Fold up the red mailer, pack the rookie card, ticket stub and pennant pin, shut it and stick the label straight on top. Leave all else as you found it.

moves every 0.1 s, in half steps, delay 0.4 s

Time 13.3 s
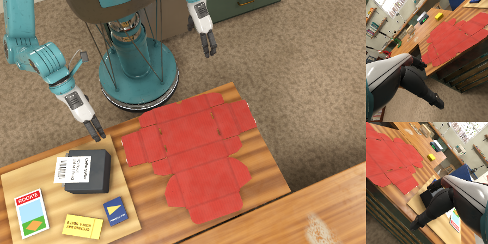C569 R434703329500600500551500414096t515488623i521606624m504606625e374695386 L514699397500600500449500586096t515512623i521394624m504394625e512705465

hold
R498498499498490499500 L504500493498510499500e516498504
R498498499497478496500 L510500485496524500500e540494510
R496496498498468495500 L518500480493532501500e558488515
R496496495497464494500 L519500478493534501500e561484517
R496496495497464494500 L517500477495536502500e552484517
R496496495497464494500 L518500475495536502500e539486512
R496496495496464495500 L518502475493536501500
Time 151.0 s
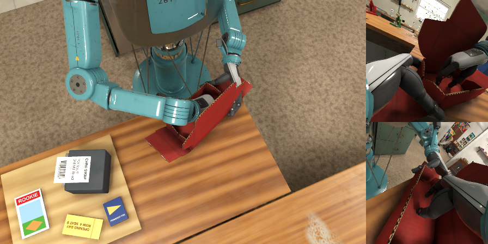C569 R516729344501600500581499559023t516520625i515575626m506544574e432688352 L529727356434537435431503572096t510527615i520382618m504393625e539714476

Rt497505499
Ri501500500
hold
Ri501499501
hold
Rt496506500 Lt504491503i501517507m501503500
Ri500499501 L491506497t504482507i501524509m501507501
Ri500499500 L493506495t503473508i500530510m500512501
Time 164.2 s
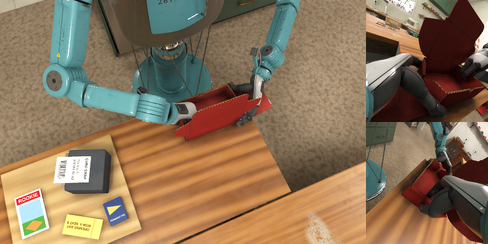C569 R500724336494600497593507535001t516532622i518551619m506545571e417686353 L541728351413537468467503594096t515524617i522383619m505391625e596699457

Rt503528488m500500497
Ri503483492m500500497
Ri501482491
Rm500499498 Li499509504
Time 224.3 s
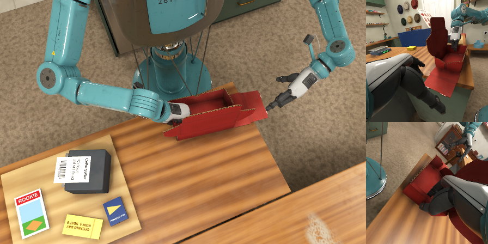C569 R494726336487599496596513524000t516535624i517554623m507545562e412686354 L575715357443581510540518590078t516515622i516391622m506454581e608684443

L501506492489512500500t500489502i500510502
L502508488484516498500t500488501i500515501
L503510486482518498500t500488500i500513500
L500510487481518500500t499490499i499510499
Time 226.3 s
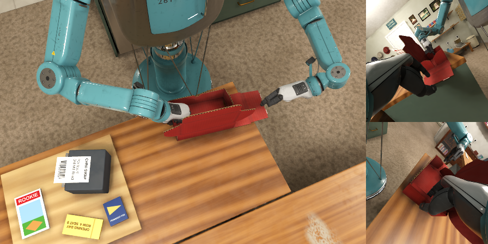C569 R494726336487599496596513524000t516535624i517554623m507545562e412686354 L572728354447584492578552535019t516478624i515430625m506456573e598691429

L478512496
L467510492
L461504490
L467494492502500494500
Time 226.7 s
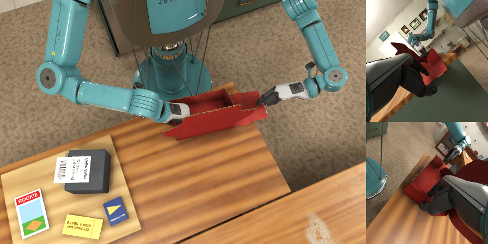C569 R494726336487599496596513524000t516535624i517554623m507545562e412686354 L570731355447584488582554519022t515479624i515428625m506457574e596691427

L479480494503500486500
L487468495505500481500e521482512
L489462496504500482500t500498500
L489464496503500486500
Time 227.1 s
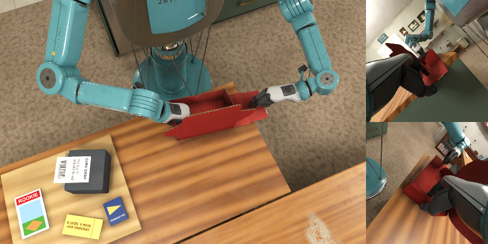C569 R494726336487599496596513524000t516535624i517554623m507545562e412686354 L563731354448585488583553519022t515479624i515428625m506456574e594693427

L486470497503500486500
L484472496502500490500t499497500
L485468495
L483462494t500496500
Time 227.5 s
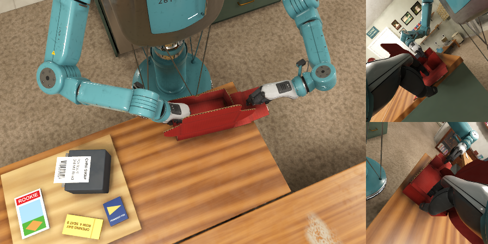C569 R494726336487599496596513524000t516535624i517554623m507545562e412686354 L561724353459591491589542520024t515481624i515428625m506456574e598690429

L477458494
L469454493
L459454490
R499514502502500501500 L463464491t500496499
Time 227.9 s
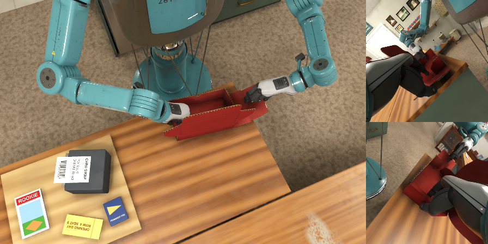C569 R494726336487599496596513524000t516535624i517554623m507545562e412686354 L558717352464593491590537521023t515480625i515428625m506456574e599688428

L479484494
L494496498
hold
Lt501498500
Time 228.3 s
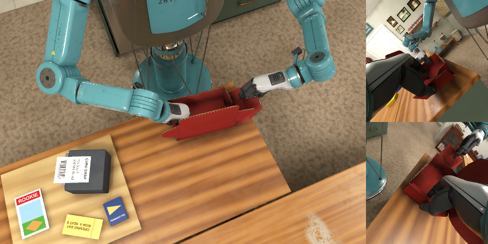C569 R494726336487599496596513524000t516535624i517554623m507545562e412686354 L551708351464593491591537520022t515479625i515428625m506456574e599686425

L497498497
L471486492
L443474488t501499500
L427476484
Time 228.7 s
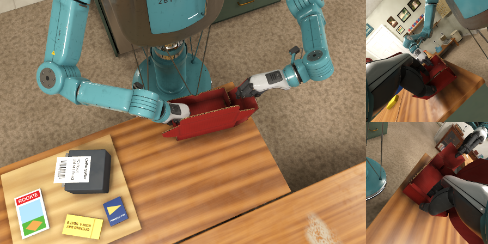C569 R494726336487599497596513524000t516535624i517554623m507545562e412686354 L550707351463593491590538520021t515478624i515428625m506456574e599686425

L425488484
L429500485
L435512487t501500500
L449520488500500500500
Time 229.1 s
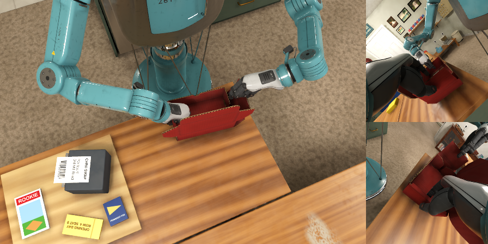C569 R494726336487599497596513524000t516535624i517554623m507545562e412686354 L540703348463593491590538520021t515478624i515428625m506456574e596687420

L461526490
L473530492
L486526497t500496499
L520492503e518492509
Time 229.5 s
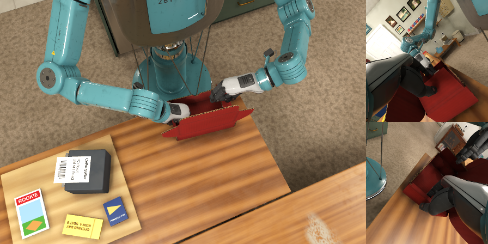C569 R494726336487599496596513524000t516535624i517554623m507545562e412686354 L527705345464593492591537520024t515481625i515428625m506456574e590688415

L556458510t500497500
L588452517
L601470520t500501501
L603486520
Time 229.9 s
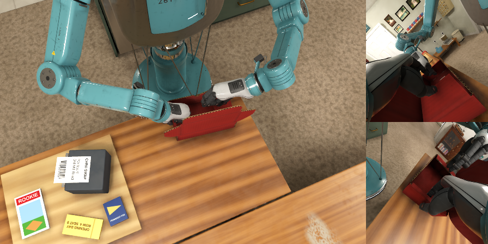C569 R494726336487599496596513524000t516535624i517554623m507545562e412686354 L525708345464593492591537520020t516477624i515428625m506456575e589689415

L598498518t500502500
L594504517
L592510516
Rt502516494 L588534517
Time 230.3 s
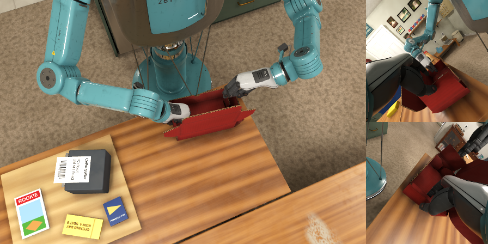C569 R494726336487599496596513524000t516535624i517554623m507545562e412686354 L545700349464593491590537521020t516477625i515428625m506456575e598685421

L576556514
L546546508
L516520502
hold
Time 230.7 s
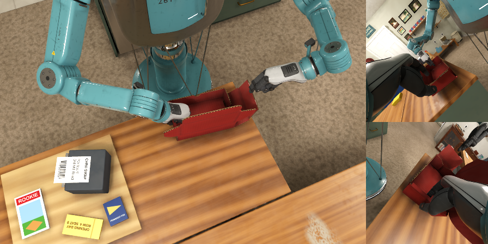C569 R494726336487599496596513524000t516535624i517554623m507545562e412686354 L566705354463593491590538520022t515479624i515428625m506456575e603683428

hold
L501500498
hold
L501510498
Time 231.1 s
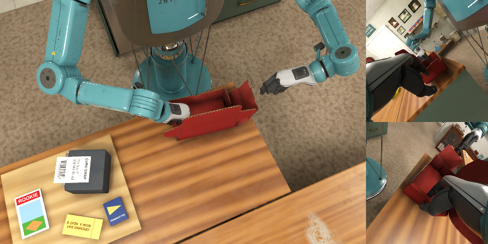C569 R494726336487599496596513524000t516535624i517554623m507545562e412686354 L570709355463593491590538520022t515479624i515428625m506456575e604684430

L498526499
L490534498
L474530495
L461514490
L449492488e493502491
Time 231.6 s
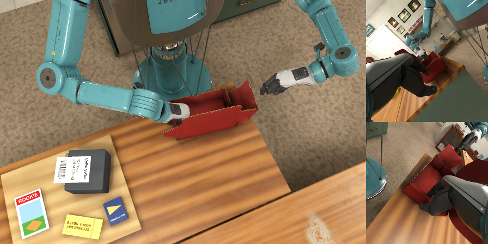C569 R494726336487599496596513524000t516535624i517554623m507545562e412686354 L569711355464593491590537520022t515479624i515428625m506456575e603684430

L443480486
L437478486
L431486486
L425492484
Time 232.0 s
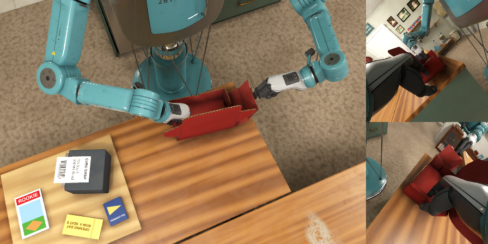C569 R494726336487599496596514524000t516535624i517554623m507545562e412686354 L562714353464593492590537520022t515479624i515428625m506456575e601686429

L431502484
L443512488
L458518491499498502500i500499501
L474518495500498506500
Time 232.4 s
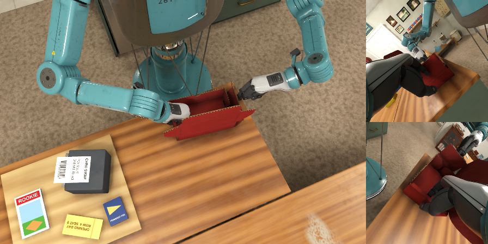C569 R494726336487599496596514524000t516535624i517554623m507545562e412686354 L548711350464593492591537521021t515479624i515428625m506456575e597688424

L482522496499500502500
L482522496501500492500i500498500
L482522496504500482500
L489518496505500474500
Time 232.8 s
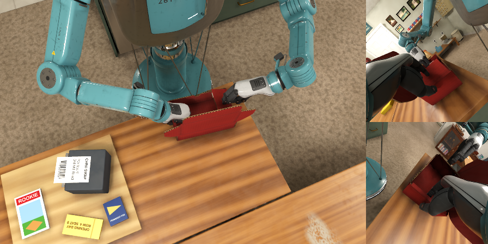C569 R494726336487599496596514524000t516535624i517554623m507545562e412686354 L539713348462592491590539521021t515479624i515429625m506456574e593690422

L492518497506500470500i499499500
L492518497506500470500t499499500
L492518497506500470500
L494518498507500469500
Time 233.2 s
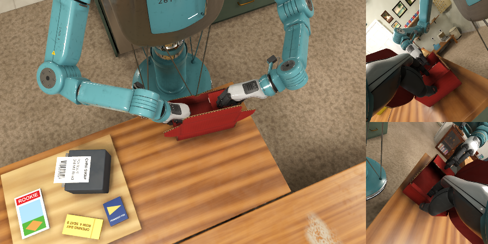C569 R494726336487599496596514524000t516535624i517554623m507545562e412686354 L536717348472596493593529522023t515480624i515427625m506456575e592690419

L495520496507500469500t500498500
L495522496505500468500
L496516499504500476500t500498500
L498508499502500488500
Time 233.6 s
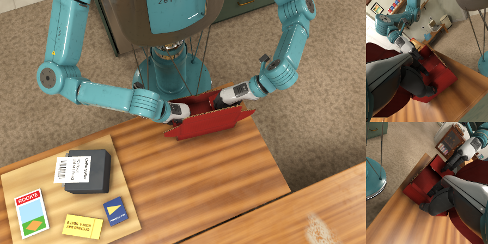C569 R494726336487599496596514524000t516535624i517554623m507545562e412686354 L536721348494600499597507523024t515480624i515427625m506456575e591686414

Lt500497500i500501500
hold
hold
L504502499501500503500t501487497i501511498m500500498
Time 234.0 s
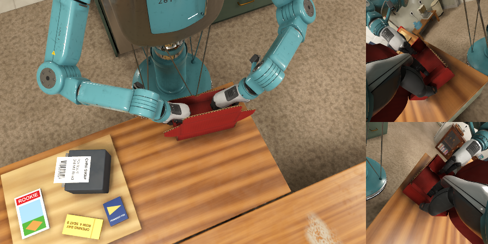C569 R494726336487599496596514524000t516535624i517554623m507545562e412686354 L535723347510599502597490523023t515480625i515427625m506456575e588684410

L508502501501500504500t502476494i503523494m500500497
L511502500t504467489i505532489m500500497
L509500499498500506500i504525490m500500497
L504500499t503471489i503519493m500500497
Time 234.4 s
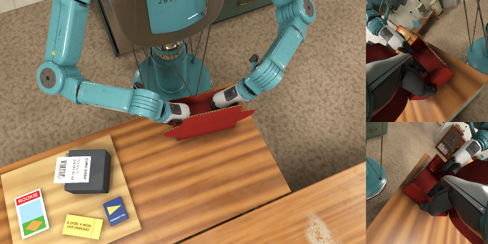C569 R494726336487599496596514524000t516535624i517554623m507545562e412686354 L536723347510599502597490523021t515479625i515428625m506456574e589684410

L506500500500502506500m500500497
Lt503472489i503520492m500500497
L503500499499500502500m500500497
hold
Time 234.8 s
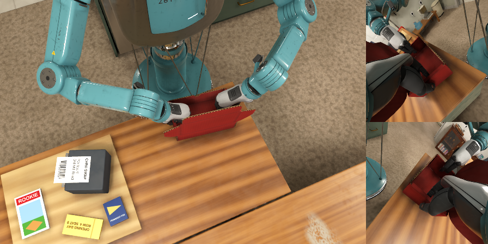C569 R494726336487599496596514524000t516535624i517554623m507545562e412686354 L538724348507600501597493523005t515469623i516441622m506456570e590685412

L501502498i504522490m500500497
hold
hold
R498514499 Li496523489m500499498
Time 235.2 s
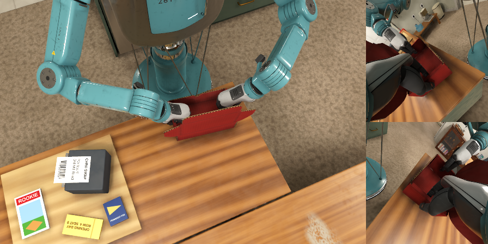C569 R494726336487599496596514524000t516535624i517554623m507545562e412686354 L538723348505600501597495522005t515468623i516440624m507456566e591685412

hold
Rt503515495
Lt503474489i501521491
hold
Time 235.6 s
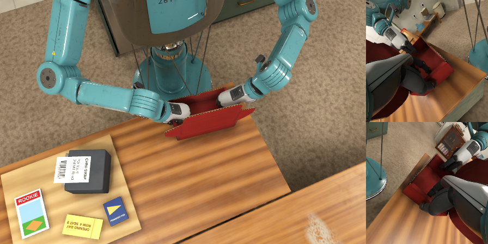C569 R494726336487599496596513524000t516535624i517554623m507546562e412686354 L538723348505600500597495523005t520468623i524441624m506456564e591685412

hold
hold
hold
hold
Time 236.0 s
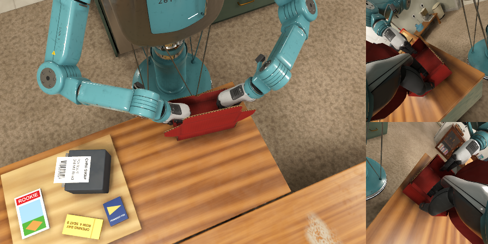C569 R494726336487599496596513524000t516535624i517554623m507545562e413686354 L538724348505600501597495522005t515468623i516440623m507455563e591685412

hold
hold
Lt506473489
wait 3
L503500499498500512500
L504500499496500524500
L504500499494500530500
L504500499494498530500
L503500499494500530500
L501500498494500528500t505475489i503518492
